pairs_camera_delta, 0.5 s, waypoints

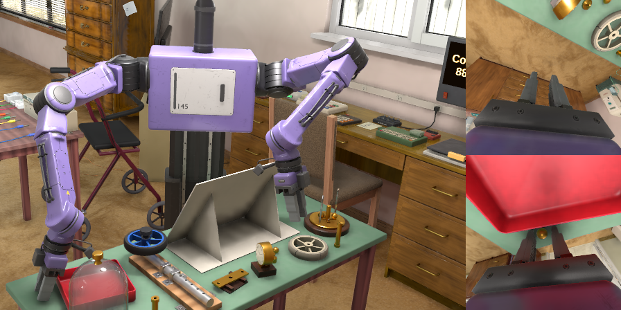R -493 354 1440, -34 92 20, 46 34 -82, 33. L 172 158 1464, 19 97 17, 57 -25 78, 26. Base. Camera 884, 6 -93 -35

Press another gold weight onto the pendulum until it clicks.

R: position x=+0 y=+0 z=+0 rotation rx=-0.1 ry=+0.0 rz=-0.1 grip=-33 | L: position x=+0 y=+0 z=+0 | base forward=+0 left=+0 turn_left=+0.0
